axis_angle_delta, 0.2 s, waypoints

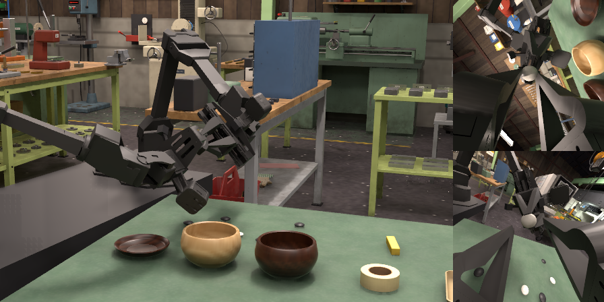R 430 69 179, 1 100 1, 73 -2 68, 42. L 431 96 188, -1 -100 2, 70 -2 -71, 20. Camera 1061 -1033 448, -45 87 -21, 89 46 1

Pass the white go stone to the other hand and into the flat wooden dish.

right position: -0.1 0.7 0.0; rotation: 0.55 -0.65 -0.52 0.1
left position: 0.0 0.0 0.0; rotation: 0.90 0.32 0.31 0.1; gripper: 1.0
